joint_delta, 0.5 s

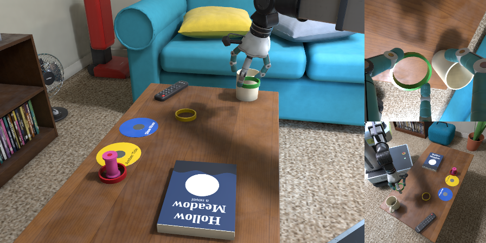R joints 82 69 83 0 -71 60, 139 -665 123, 4 -32 -95, -80 -58 16, 71, tips 0 -45 147, 36 20 146, -38 22 147. Torso joints 296. Camera 784 66 497, -43 -76 -49, -86 51 -3

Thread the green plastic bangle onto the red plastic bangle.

R413503503468497600499t500501500i500500500m501499500
